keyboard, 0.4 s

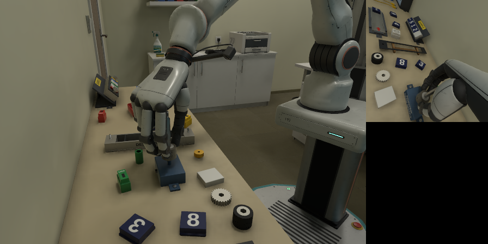R -37 283 513, 0 100 0, -54 0 -84, 31, tips 21 39 177, 34 91 178, 9 91 178, -14 57 94, -30 56 85. Camera 366, 0 40 92, 100 1 0

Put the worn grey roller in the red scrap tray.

> r5 x17 thumb 1 8 -3 index -1 -2 -2 middle -1 -8 -2 ring 0 0 -4 little 0 1 -3
